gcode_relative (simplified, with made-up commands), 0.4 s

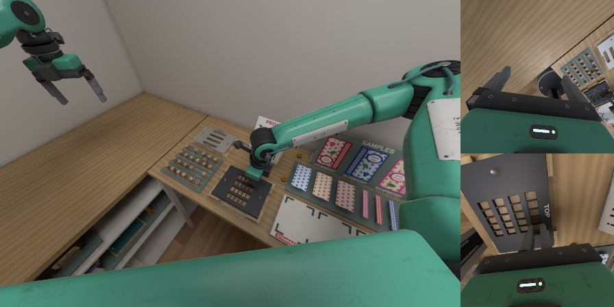R 426 -140 40, 0 0 -100, 80 -60 0, 13. L 644 413 298, 0 0 -100, 0 -100 0, 110. Camera 133 -8 562, 65 -8 -76, -12 -99 0

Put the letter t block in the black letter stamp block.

T1 G91 G1 X0.0 Y-0.1 Z-1.5 A0.0 B0.0 C0.0 S27.9
